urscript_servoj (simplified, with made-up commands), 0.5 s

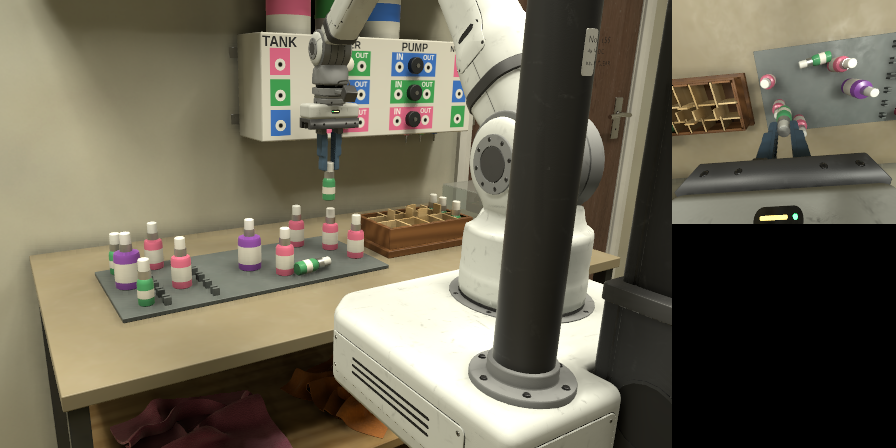R joints 6 31 95 0 54 -5, 619 -58 196, 0 0 -100, 1 100 0, 17. Torso joints 496. Base. Camera -368 515 382, 83 -50 -26, -51 -86 2
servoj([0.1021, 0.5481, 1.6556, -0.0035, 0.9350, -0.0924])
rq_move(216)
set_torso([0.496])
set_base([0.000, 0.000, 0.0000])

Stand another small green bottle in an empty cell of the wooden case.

servoj([0.3094, 0.6464, 1.4720, -0.0030, 1.0215, -0.3002])
rq_move(255)
set_base([0.000, 0.000, -0.0004])
